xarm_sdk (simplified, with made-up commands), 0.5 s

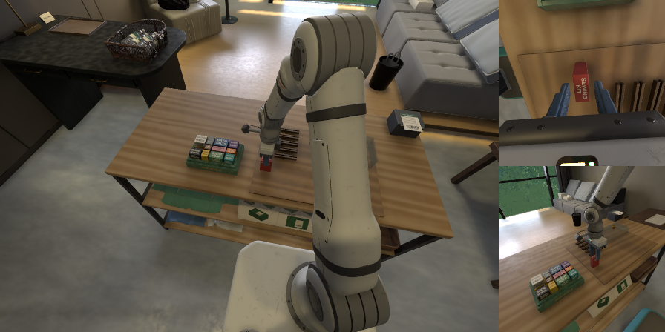R 515 191 84, 0 0 -100, 100 -1 0, 36. Base. Camera -5 164 770, 56 11 -82, 19 -98 0
arm.set_servo_cartesian([515.3, 191.2, 84.2, -179.9, 0.0, 89.5])
arm.set_gripper_position(281)
base.move(0.0, 0.0, 0.0)

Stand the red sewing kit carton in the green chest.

arm.set_servo_cartesian([514.6, 191.6, 89.1, -179.9, 0.0, 89.5])
arm.set_gripper_position(142)
base.move(-0.1, 0.0, 0.0)
